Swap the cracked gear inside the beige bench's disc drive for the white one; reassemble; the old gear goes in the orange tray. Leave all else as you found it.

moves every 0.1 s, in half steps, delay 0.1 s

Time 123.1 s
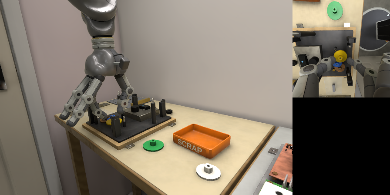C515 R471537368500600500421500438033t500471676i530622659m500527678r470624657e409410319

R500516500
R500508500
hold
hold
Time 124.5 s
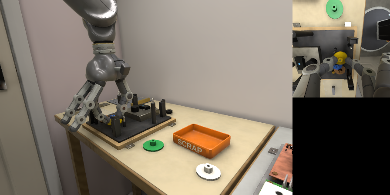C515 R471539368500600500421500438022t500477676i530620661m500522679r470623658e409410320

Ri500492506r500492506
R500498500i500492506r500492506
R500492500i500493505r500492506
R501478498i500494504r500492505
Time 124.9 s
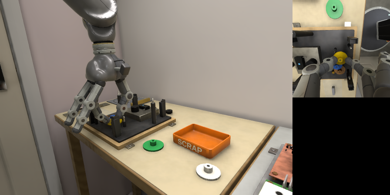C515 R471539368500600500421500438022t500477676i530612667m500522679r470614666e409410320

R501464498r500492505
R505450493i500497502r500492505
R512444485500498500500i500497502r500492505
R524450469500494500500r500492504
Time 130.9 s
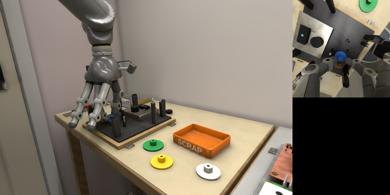C515 R468541376500600500459500409024t500475676i530623659m500522678r470623659e409412324

Rm500501500r500503497
hold
Rt500501500i500502498m500498500r500502498
Rt500504500m500495500
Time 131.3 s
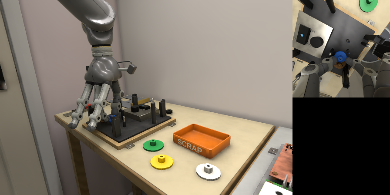C515 R468541376500600500459500409024t500475676i530623659m500523678r470622659e409412324

R500500500
Rt500504500m500495500r500503497
Rt500504500m500495500
Rt500504500m500495500
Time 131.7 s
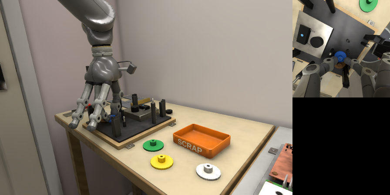C515 R468541376500600500459500409016t500479676i530622660m500518678r470621660e409412324

Rt500499500m500498499
Rt500504498i500502498m500491496r500502498
Rt500509496i500498502m500483492r500499501
Rt500513495i500494505m500478491r500495504
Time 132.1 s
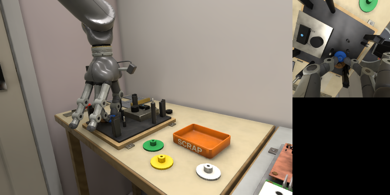C515 R468541376500600500459500409015t500479675i530621661m500518678r470620662e409412324

Ri500492507r500493506
R500498500i500491507m500479491r500492506
R500494500i500493505r500493505
R500482500i500495503r500495503
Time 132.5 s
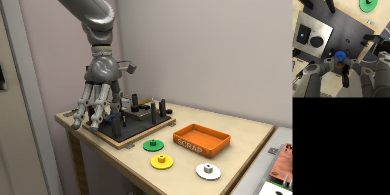C515 R468540376500600500459500409015t500479675i530611668m500517679r470610669e409412324

R502468501
R506450502500494500500i500496502r500501499
R514434503500488500500i500494503
R534430506500474500500i500493504
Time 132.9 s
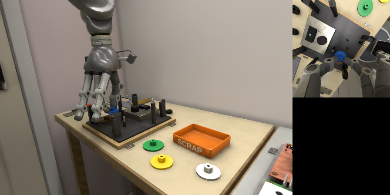C515 R469530376500600500464500407015t500479675i530606671m500517679r470603673e410409317

R558436511500458500500i500493504
R575454515500444500500i500494503
R583472518500436500500
R589486520500432500500
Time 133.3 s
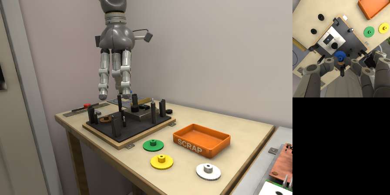C515 R485519379500600500503500400015t500479675i530598675m500517679r470603673e415411321

R593496519500430500500i500497501
R596504518500428500500
R597512519500426500500
R597524519501424498500
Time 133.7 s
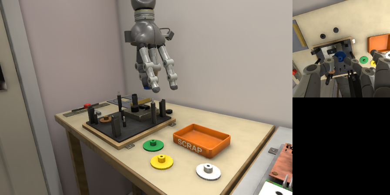C515 R506519384499600499555500417015t500479675i530595676m500517679r470603673e428418332

R592544517503428499500
R580560515503438499500
R563578513503452499500
R543586512501466498500
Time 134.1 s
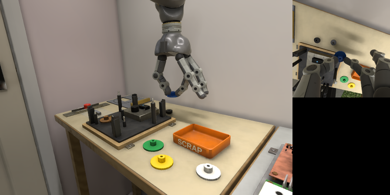C515 R524532387499600500587501451015t500479675i530595676m500517679r470603673e444429340

R521578506501482498500
R508562503503494499500
R502540501
R498524499501500498500
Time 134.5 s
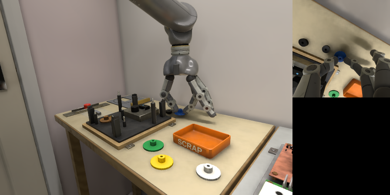C515 R527546388499600500591501459015t500479675i530595676m500517679r470603673e450435344

hold
hold
R500500500
hold
Rt500512496m500480491r500506496
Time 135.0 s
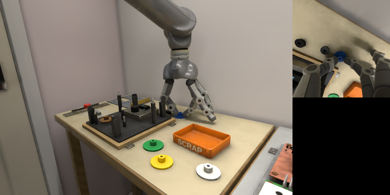C515 R527547388500600500591500459015t500479675i530595676m500517679r470603673e449435344

Rt500507497i500510495m500487494r500509494
Rt500500499i500517491m500498498r500517488
Rt500496500i500522487m500505499r500520485
Ri500518487m500506500r500517486
Rt500496501i500513490m500507501r500509492
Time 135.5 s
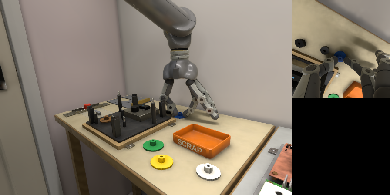C515 R527547388500600500591500459018t500478675i530614666m500519677r470619662e449435344

R500496500t500498501i500509493m500503501
R500482500r500504496
R500462500500498500500m500499500
R496436499500494500500i500501499r500505496
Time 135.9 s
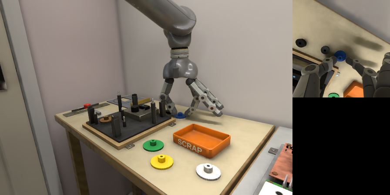C515 R527545388500600500591500459025t500475676i530624658m500523678r470621660e448433343

R485420499500484500500r500503497
R465418496500466500500r500503497
R445430493500446500500
R423452489499422502500
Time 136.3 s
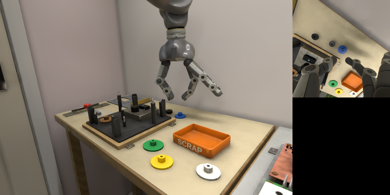C515 R521528387501600501598500478025t500475676i530623658m500523678r470624657e442424334

R409474488497406501500
R402494487498400499500
R400510487498398499500
R400520487497398501500
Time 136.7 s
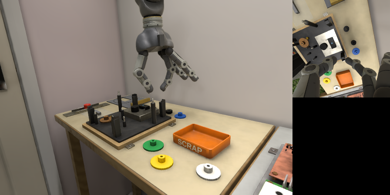C515 R501523384501600501588499548024t500475676i530623658m500523678r470625657e432414322

R400524487499398502500
R402528487499398502500
R402528487499400502500
R406528489497404501500
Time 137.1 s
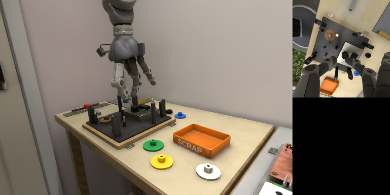C515 R479529382501600501527499596024t500475676i530623658m500523678r470625657e425409313

R419526489497416501500
R445524493499442502500
R470518495499468502500
R486508497499488502500
